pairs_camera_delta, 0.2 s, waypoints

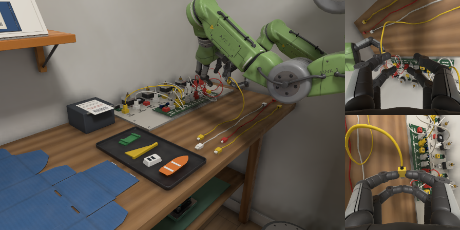R 226 -119 1035, -61 75 25, -63 -65 43, 10, tips 18 -13 130, 18 13 130, -18 6 132, -18 -5 132. L 147 -138 919, 25 59 77, -81 56 -17, 48, tips 19 31 147, 18 -33 146, -18 -21 147, -18 18 147. Base. Camera 416, 1 -91 -41

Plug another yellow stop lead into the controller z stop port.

R: position x=-67 y=+30 z=-28 rotation rx=-5.8 ry=-7.9 rz=+11.9 grip=-10 thumb thumb_x=+0 thumb_y=+8 thumb_z=-4 index index_x=+0 index_y=-12 index_z=-6 middle middle_x=+0 middle_y=-14 middle_z=-9 ring ring_x=+0 ring_y=+14 ring_z=-9 | L: position x=+5 y=+12 z=+11 rotation rx=+0.1 ry=+0.0 rz=+0.0 grip=+1 thumb thumb_x=+0 thumb_y=+0 thumb_z=+0 index index_x=+0 index_y=+0 index_z=+0 middle middle_x=+0 middle_y=+0 middle_z=+0 ring ring_x=+0 ring_y=+0 ring_z=+0 | base forward=+0 left=+0 turn_left=+0.0
